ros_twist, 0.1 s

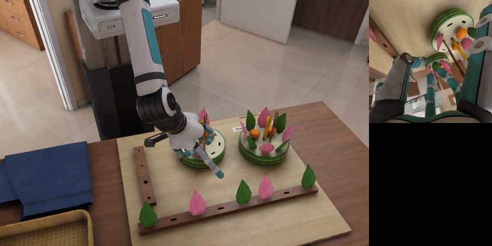R 653 30 179, -12 52 -84, -27 80 53, 31, tips 0 -23 146, 113 -36 129, 14 19 146, -14 19 146, -112 -37 129. Base. Camera 1191 -288 818, -67 34 -67, 46 89 -1

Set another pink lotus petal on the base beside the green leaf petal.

twist: {linear: {x: 0.025, y: -0.011, z: -0.001}, angular: {x: 0.07, y: 0.16, z: -0.74}}
gripper: {position: 0.031}
thumb: {thumb_x: 0.000, thumb_y: 0.000, thumb_z: 0.000}
index: {index_x: 0.000, index_y: 0.000, index_z: 0.000}
middle: {middle_x: 0.000, middle_y: 0.000, middle_z: 0.000}
ring: {ring_x: 0.000, ring_y: 0.000, ring_z: 0.000}
little: {little_x: 0.000, little_y: 0.000, little_z: 0.000}
cmd_vel: {linear: {x: 0.000, y: 0.000}, angular: {z: 0.00}}
